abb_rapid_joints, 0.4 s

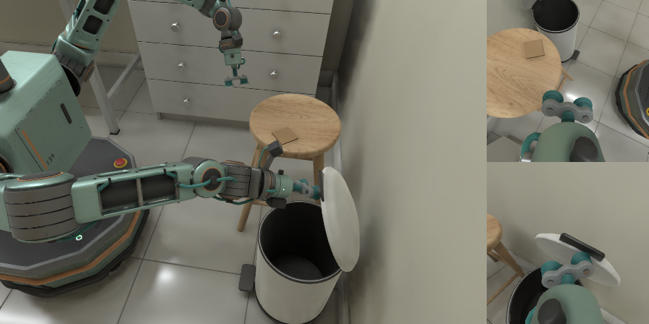R joints 116 18 52 75 16 17 102, 814 -95 547, 89 29 -35, 44 -75 50, 40. L joints 147 6 -26 94 -56 -38 118, 578 282 547, 22 -49 -84, -97 -22 -12, 40. Torso joints 88. Camera 736 -585 1149, -11 67 -73, 99 16 0
T_ROB_R: MoveAbsJ [116.1,18.2,51.8,75.3,16.0,17.4,102.0], vmax, fine, tool0;
T_ROB_R: g_MoveTo 40.0;
T_ROB_L: MoveAbsJ [147.1,6.4,-26.1,94.3,-56.5,-37.6,117.8], vmax, fine, tool0;
T_ROB_L: g_MoveTo 40.0;
Set_torso [88.3];

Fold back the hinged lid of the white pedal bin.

T_ROB_R: MoveAbsJ [106.3,14.2,49.2,55.0,4.8,14.4,96.5], vmax, fine, tool0;
T_ROB_L: MoveAbsJ [137.9,-2.2,-21.3,74.3,-53.3,-46.5,123.3], vmax, fine, tool0;
Set_torso [87.3];
